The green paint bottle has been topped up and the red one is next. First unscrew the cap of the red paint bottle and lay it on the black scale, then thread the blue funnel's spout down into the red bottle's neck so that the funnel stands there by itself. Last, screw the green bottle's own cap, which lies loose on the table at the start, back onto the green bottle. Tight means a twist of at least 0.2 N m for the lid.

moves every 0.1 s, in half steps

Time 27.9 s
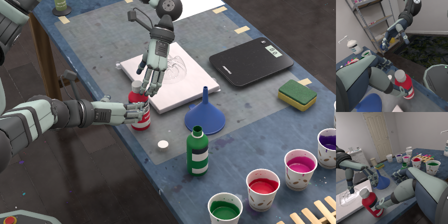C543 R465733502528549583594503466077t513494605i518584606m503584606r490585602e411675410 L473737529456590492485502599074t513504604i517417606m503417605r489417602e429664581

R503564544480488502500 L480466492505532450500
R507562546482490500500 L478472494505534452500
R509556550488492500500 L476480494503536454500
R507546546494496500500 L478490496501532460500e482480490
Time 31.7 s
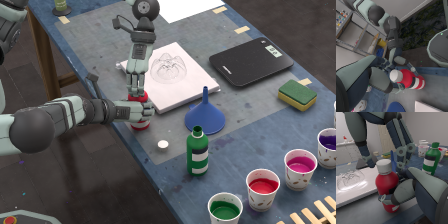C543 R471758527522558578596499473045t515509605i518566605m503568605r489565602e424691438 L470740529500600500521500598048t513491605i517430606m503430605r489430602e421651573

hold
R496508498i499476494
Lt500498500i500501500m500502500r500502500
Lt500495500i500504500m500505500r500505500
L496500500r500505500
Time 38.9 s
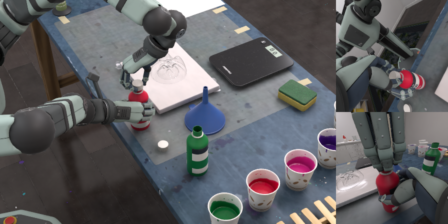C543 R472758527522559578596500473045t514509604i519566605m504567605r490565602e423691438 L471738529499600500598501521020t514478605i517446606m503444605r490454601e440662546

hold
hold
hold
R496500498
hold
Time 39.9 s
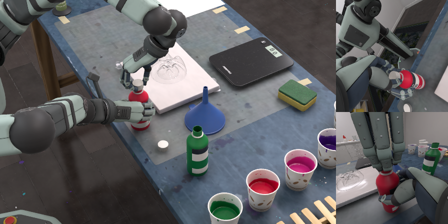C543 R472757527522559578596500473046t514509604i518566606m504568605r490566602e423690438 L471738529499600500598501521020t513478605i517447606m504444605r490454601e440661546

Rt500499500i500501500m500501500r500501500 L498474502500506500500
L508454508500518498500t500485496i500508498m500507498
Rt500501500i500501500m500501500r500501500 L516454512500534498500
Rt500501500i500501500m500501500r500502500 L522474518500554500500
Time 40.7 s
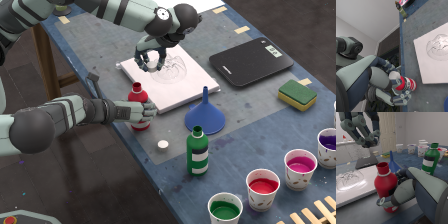C543 R471757525522559578596500473066t513499604i518577606m504578606r490576602e423690438 L482730538499600500587501451020t513479605i518447606m503444605r490453601e432658519

R483476456t499492500i499510500m500511500r500511500 L529506527500572498500t502480494i499511496m500509497
R481460436t500496500m500507500 L530504525502572498500t502479494
R490456422500502500500m500502500 L530504525502572498500
R508464416502506498500 L531504527500572498500
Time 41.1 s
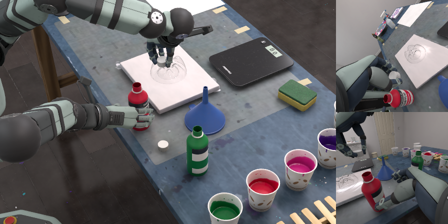C543 R469749511523558578596500471080t513493604i517585606m504586606r490585602e420683426 L489730544500600500550500413020t513478605i518447605m503444605r490454602e428659512

R524476416504510498500t500501500 L535508531500570498500
R538486417506512498500 L543514537500572500500
R544492417506512498500 L547516539500572500500
R546494417506514498500 L549518541500572498500
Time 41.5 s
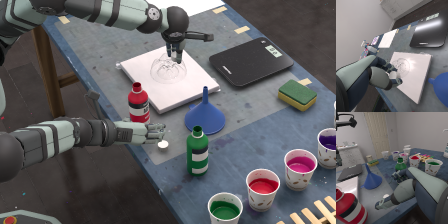C543 R478746494531555578593500463078t513494604i517585606m504585606r490585602e415681412 L499733552499600500499500400020t514478605i518447605m503444605r490454602e427658510

R544492415506514498500 L551520543500572498500
R544492417504514496500 L551520543500572498500
R546492415504514496500 L551520545500572498500
R546494417504512498500 L551520545500572498500
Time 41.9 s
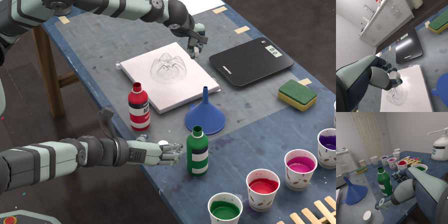C543 R489744476540552576589500454078t513494604i517585606m504585606r490585602e410682403 L511737561499600500448500415020t514478605i518447605m503444605r490454602e430658515

R546494419504508498500 L553524547500570498500
R550492419e496524482 L561530551500570498500
R545492427 L569538557498562498500
R533494445 L577550564498544500500t500480493m501509496r500499500
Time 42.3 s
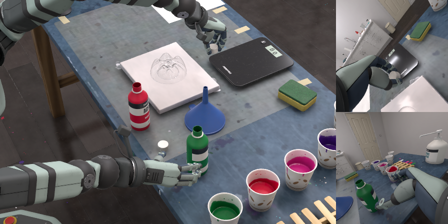C543 R499742460542550576587500451078t513494604i517585606m504585606r490585602e406685396 L526744572500600500414500449020t514478605i518447605m503444605r490454602e439663531

R521496464 L575560565500532500500
R506498484500502500500 L565562559500524498500
L555562549498520498500
L535562537498512498500r500501500
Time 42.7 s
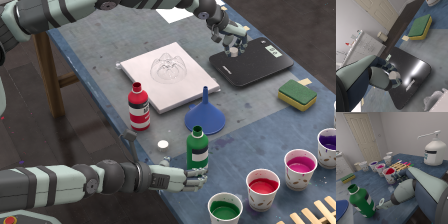C543 R501742457543550575587500451078t513494604i517585606m504585606r490585602e406685395 L540758584499600500406499465020t513478604i518447605m503444605r490453602e450682550

R496500498 L517564526
L504550512t500482495i499509497m501508497
L496532504t500486496i499507498r500499500
L490512498
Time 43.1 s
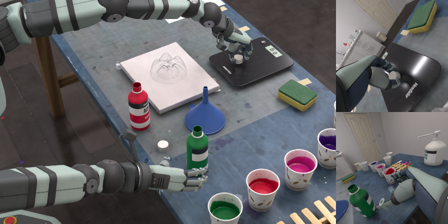C543 R501742457543550575587500451078t513494604i517585606m504585606r490585602e406685395 L544767588499600500406499465020t513479605i517447605m504444605r490454602e452696558

Lm500507498
Lr500501500
hold
hold
L484500492
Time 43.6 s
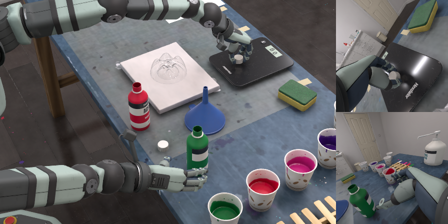C543 R501742457543550575587500451078t513494604i517585606m504585606r490585602e406685396 L544767588500600500406500465020t513478604i517447606m504444605r490454602e452697558

L484502492
L484504492r500499500
L484506492
L484506492
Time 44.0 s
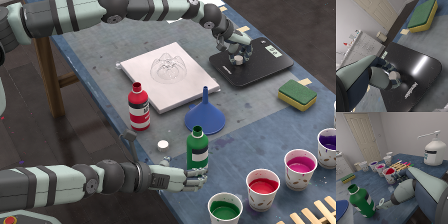C543 R501742457543550575587500451078t513494604i517585606m504585606r490585602e406685396 L544768588500600500406499465020t513478604i517447606m504444605r489453602e452697558

L484508492
L484508492
L484508492
R496500500 L484498492500500498500
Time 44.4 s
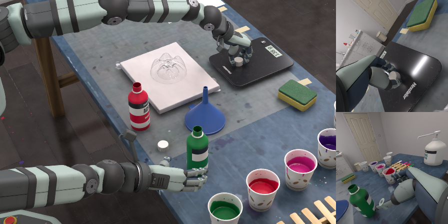C543 R501742457543550575587500451078t513494604i517585606m504585606r490585602e406685396 L544769588500600500406500465020t513479604i517447605m504444605r489453602e452699558

L482498492500500500500t501483496i500508498m500508497r500501500
L484498492
hold
L484498492500502500500
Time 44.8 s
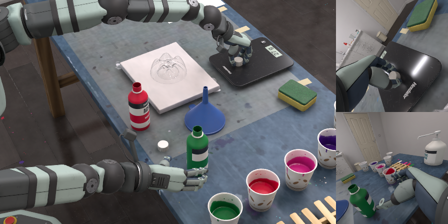C543 R501742457543550575587500451078t513494604i517585606m504585606r490585602e406685396 L544769588500600500406500465020t513478605i518447606m503444605r489453602e452698558

hold
Lt501484496
L484500492t500492499i500504499m501504499
L484502492500496502500t499500500i500499500m500500501
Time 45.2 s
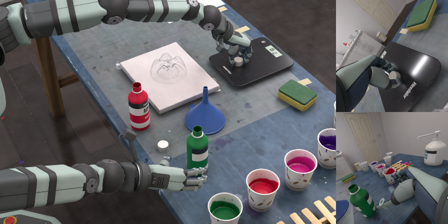C543 R501742457543550575587500451078t513494604i517585606m504585606r490585602e406685396 L544769588500600500406500465021t513479605i518447606m503444605r489454602e452698558

Lt500501500m500499500r500499500
Li500499500
Li500499500m500499500r500498500
Lt500501500i500498500m500498500r500497500
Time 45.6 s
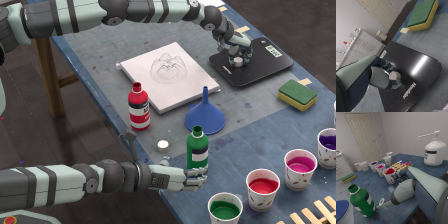C543 R501742457543550575587500451078t513494604i517585606m504585606r490585602e406685396 L544769588499600500407499464024t513481605i518446606m503443606r489453602e452699558

Lt500504500i500493500m500494500r500493500
Lt500508499i500487499m500489499r500491500
L484496492500502500500t500511499i499483499m500485499r500482500
L482486490500504498500t500510499i499481498m500483498r500485501
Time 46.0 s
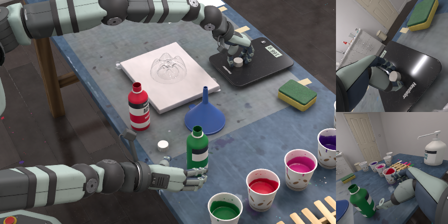C543 R501742457543550575587500451078t513494604i517585606m504585606r490585602e406685396 L544769588499600500407499464041t513487605i518435605m503433605r489442602e452699558

L480466488500504498500t500510500i500486499m500489500r500483500
L478446486t500510500i500492500m500492500r500486500
L466434479496506500500t500511500i501494501m500493501r500486500
L445430469488510500500t500510500m500492501r500489500
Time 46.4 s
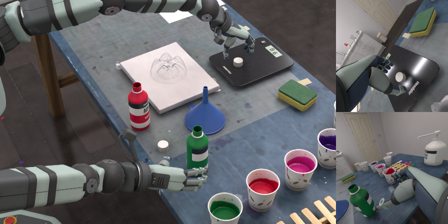C543 R501742457543550575587500451078t513494604i517585606m504585606r490585602e406685396 L541759586500600498406499466067t513499605i517420605m503420605r489423602e451687555

L425434461480514498500i500495501m500495501r500492500e476426494
L409446456472518497500
L399460452466520497500
R496500498 L395468452466522497500
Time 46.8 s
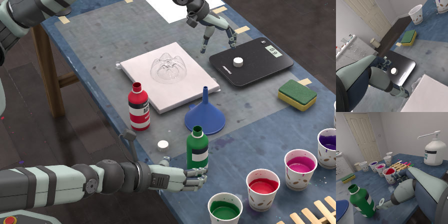C543 R501742457543550575587500451078t513494604i517585606m504585606r490585602e406685396 L524747577501598480403497478079t512506604i518415605m503415606r489415602e442666553

L393468450466522497500
L395466448464522499500
L395466448464522499500
L395466450466522499500
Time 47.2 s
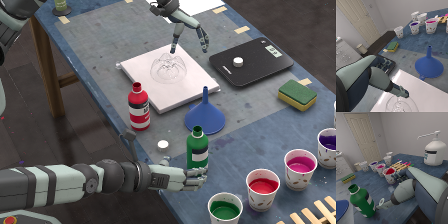C543 R501742457543550575587500451078t513494604i517585606m504585606r490585602e406685396 L503740566499590456400495494078t512506604i517415606m503415606r489415602e431653559

L393468450466524497500e475492542
L395468450464524497500e481498540
L401482444468522499500
L413508434472518499500
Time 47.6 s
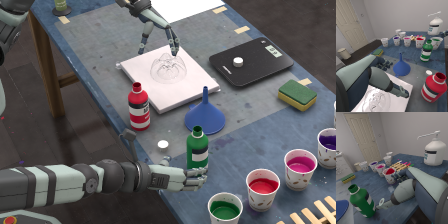C543 R501742457543550575587500451078t513494604i517585606m504585606r490585602e406685396 L481733554492577436401499510078t512506604i517415606m503415606r489415602e423648564

L435530433480514500500e515524530
L463538445e526530521
L485534466
L492518484
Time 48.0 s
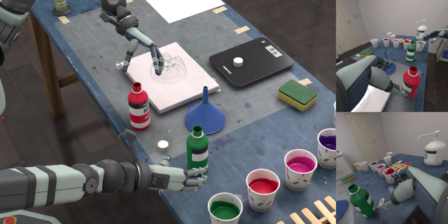C543 R501742457543550575587500451078t513494604i517585606m504585606r490585602e406685396 L473740543489571430401500516078t512506604i517415606m503415606r489415602e424651567

hold
L496500498
L496500498
L496512486t500497500i500502500m500502500r500502500
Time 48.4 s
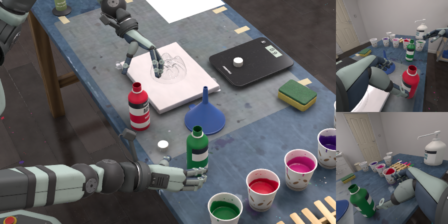C543 R501742457543550575587500451078t513494604i517585606m504585606r490585602e406685396 L473740542489571430401500516078t512506604i517415606m503415606r489415602e425651567

L493536462t500495500i500504500m500504500r500504500
L489552446
L487552446t500496500i500503500m500504500r500504500
L489544454t500496500i500503500m500504500r500504500
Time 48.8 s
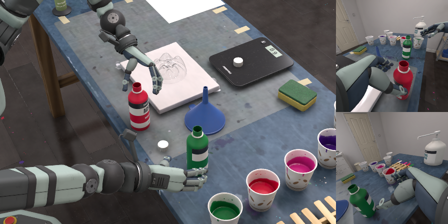C543 R501742457543550575587500451078t513494604i517585606m504585606r490585602e406685396 L472749533488571430401500516069t513501605i517419606m503419606r489419602e431656565

L491532466t500496500i500504500m500504500r500504500
L492522478t500496500m500504500r500504500
Lt500496500i500503500m500505500r500504500
Lt500496500i500503500r500504500
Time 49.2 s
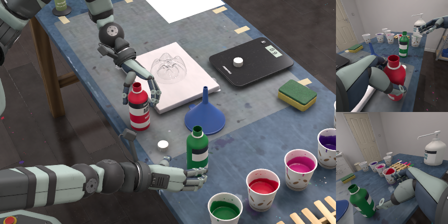C543 R501742457543550575587500451078t513494604i517585606m504585606r490585602e406685396 L471754528488571430401500516060t513497605i517423606m503424606r489424602e434659564

Lt500496500i500503500m500505500r500504500
Lt500496500i500503500m500505500r500505500
Lt500496500i500503500m500505500r500505500
L496500498t500501500i500504500m500505500r500505500
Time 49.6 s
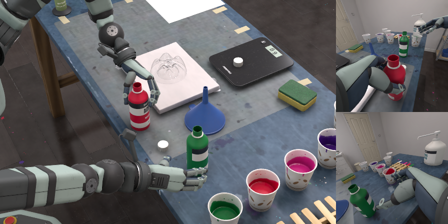C543 R501742457543550575587500451078t513494604i517585606m504585606r490585602e406685396 L471754528488571430401500516052t513493605i517427606m503430606r489429602e434659564

Lm500505500r500505500
Li500504500m500500499r500505500
Li500504500r500505500
Li500504500r500505500
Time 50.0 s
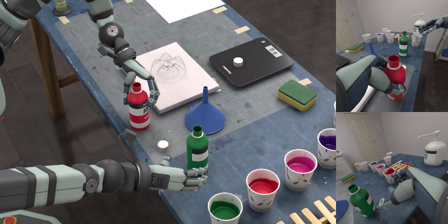C543 R501742457543550575587500451078t513494604i517585606m504585606r490585602e406685396 L471754528488571430401500516051t513495605i517432606m503431605r489435602e434659564

Li500505500r500501500
Li500505500
Li500506500
Lt500488500i500506499m500503500r500502499
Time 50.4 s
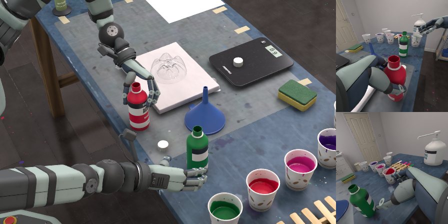C543 R501742457543550575587500451078t513494604i517585606m504585606r490585602e406685396 L471754528488571430401500516050t513496605i517436606m503430605r489436602e434659564

Lt502472496i500514497m500507499r500504499
Lt503458490i500521494m500511498r500506499
Lt503460489i500522493
L496496500t502462490i499524493m501512498
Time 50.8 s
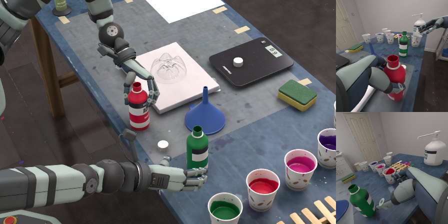C543 R501742457543550575587500451078t513494604i517585606m504585606r490585602e406685396 L471754528488571431401500516044t513492605i518436605m503433605r489436602e434659564

L498490498t502465491i499522494m501511498r501506499
L500478496t502467491
L504460496502500500500t502467492i500521495m501510498
L514446492504496498500t501468493i499520495
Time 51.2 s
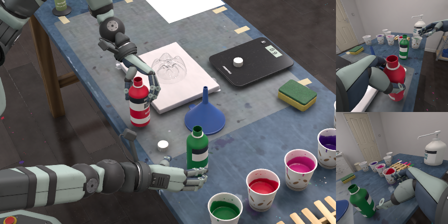C543 R501742457543550575587500451078t513494604i517585606m504585606r490585602e406685396 L472749528489572431401500516045t513492605i518436606m503433605r490436602e432655562

L534444481504490498500m500509498
L555454469504482500500t501469493i499519495r500505499
L569474459502476500500
L577488453500474498500
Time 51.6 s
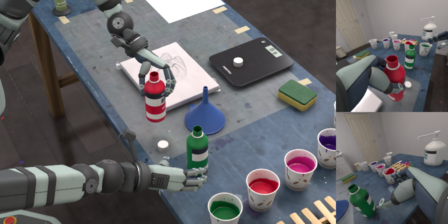C543 R501742457543550575587500451078t513494604i517585606m504585606r490585602e406685396 L485741521498573432400500502045t513492604i518436606m503433605r489436602e427649550

L579494452500472500500
L577494453500472500500
L577492453500472498500
L579494460500472498500e527534439
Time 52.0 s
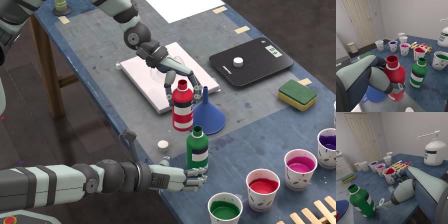C543 R501742457543550575587500451078t513494604i517585606m504585606r490585602e406685396 L503740512512573433402500482045t513492604i518436606m503433605r489436602e429650537

L583498474500472500500
L586502492500474500500
L588502510500478500500
L588504520500480500500
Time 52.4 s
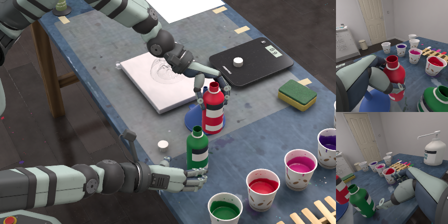C543 R501742457543550575587500451078t513494604i517585606m504585606r490585602e406685396 L523740511523573436406499466045t513492604i518436606m503433605r489436602e434656529

L586504524500480498500
L586504522500480498500
L586504522500480500500
L580514520500482500500
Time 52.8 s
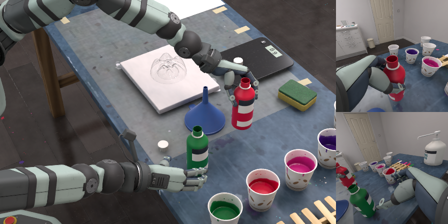C543 R501742457543550575587500451078t513494604i517585606m504585606r490585602e406685396 L543742516532573439412499453045t513492604i518436606m503433605r489436602e442666531

L564534515500486498500
L544548511500490500500
L522544504
L506534500
